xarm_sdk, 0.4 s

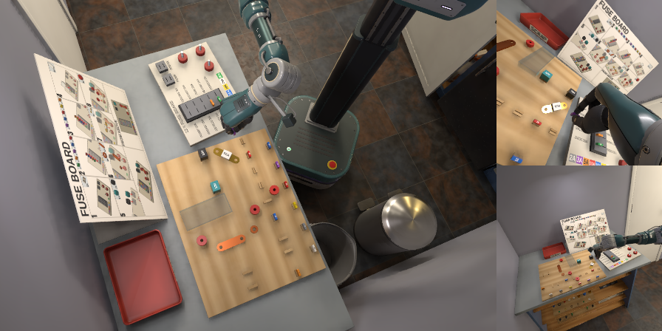R 441 -319 102, 4 -4 -100, 67 -74 6, 0, tips 15 39 124, 16 54 126, 7 45 63, -10 42 56, -22 41 52. Base. Camera 839 -220 1045, -32 -3 -95, -33 94 8
arm.set_servo_cartesian([441.3, -318.8, 102.2, 176.6, 0.1, 42.3])
arm.set_gripper_position(0)
arm.move_thumb(15.0, 38.5, 124.0)
arm.move_index(16.2, 54.2, 125.5)
arm.move_middle(6.6, 44.8, 63.1)
arm.move_ring(-9.9, 41.5, 56.5)
arm.move_little(-21.6, 41.0, 51.5)
base.move(0.0, 0.0, 0.0)

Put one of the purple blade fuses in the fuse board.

arm.set_servo_cartesian([392.4, -397.7, 99.1, 176.8, 0.0, 43.2])
arm.move_thumb(15.9, 45.9, 121.7)
arm.move_index(17.8, 45.4, 122.4)
arm.move_middle(6.6, 45.2, 62.6)
arm.move_ring(-10.2, 42.8, 55.8)
arm.move_little(-21.3, 41.3, 51.2)
base.move(-0.2, -0.1, 0.0)
